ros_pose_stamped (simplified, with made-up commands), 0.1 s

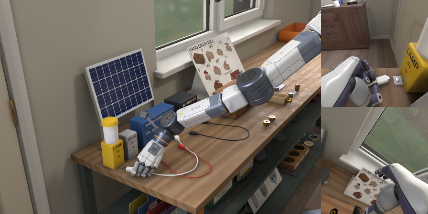R 593 61 511, 0 0 -100, 100 0 0, 96, tips 15 -12 123, 21 106 124, 4 106 125, -13 107 122, -28 104 102. L 511 753 0, 48 21 -85, 41 -91 0, 8, tips 17 -31 106, 18 -63 107, 7 -43 75, -10 -40 66, -22 -39 60. Base. Camera -375 1526 751, 64 -66 -39, -73 -68 -4
right_pose: {position: {x: 0.5926, y: 0.0609, z: 0.5110}, orientation: {x: -0.707, y: -0.707, z: -0.001, w: 0.000}}
right_gripper: {position: 0.0960}
right_thumb: {thumb_x: 0.0150, thumb_y: -0.0120, thumb_z: 0.1231}
right_index: {index_x: 0.0211, index_y: 0.1056, index_z: 0.1242}
right_middle: {middle_x: 0.0040, middle_y: 0.1063, middle_z: 0.1253}
right_ring: {ring_x: -0.0125, ring_y: 0.1067, ring_z: 0.1216}
right_little: {little_x: -0.0281, little_y: 0.1044, little_z: 0.1022}
left_pose: {position: {x: 0.5111, y: 0.7526, z: 0.0003}, orientation: {x: -0.941, y: -0.202, z: -0.265, w: 0.056}}
left_gripper: {position: 0.0076}
left_thumb: {thumb_x: 0.0174, thumb_y: -0.0307, thumb_z: 0.1060}
left_index: {index_x: 0.0180, index_y: -0.0633, index_z: 0.1074}
left_middle: {middle_x: 0.0067, middle_y: -0.0432, middle_z: 0.0746}
left_ring: {ring_x: -0.0096, ring_y: -0.0402, ring_z: 0.0664}
left_little: {little_x: -0.0216, little_y: -0.0388, little_z: 0.0599}
base: {forward: 0.0000, left: 0.0000, turn_left: 0.000}

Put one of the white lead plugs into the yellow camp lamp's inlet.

right_pose: {position: {x: 0.5926, y: 0.0609, z: 0.5109}, orientation: {x: -0.707, y: -0.707, z: -0.001, w: 0.000}}
right_thumb: {thumb_x: 0.0149, thumb_y: -0.0120, thumb_z: 0.1231}
left_pose: {position: {x: 0.5111, y: 0.7526, z: -0.0047}, orientation: {x: -0.941, y: -0.202, z: -0.265, w: 0.056}}
left_gripper: {position: 0.0078}
left_thumb: {thumb_x: 0.0175, thumb_y: -0.0306, thumb_z: 0.1061}
left_index: {index_x: 0.0179, index_y: -0.0630, index_z: 0.1071}
left_middle: {middle_x: 0.0066, middle_y: -0.0432, middle_z: 0.0747}
left_ring: {ring_x: -0.0096, ring_y: -0.0402, ring_z: 0.0666}
left_little: {little_x: -0.0215, little_y: -0.0388, little_z: 0.0601}
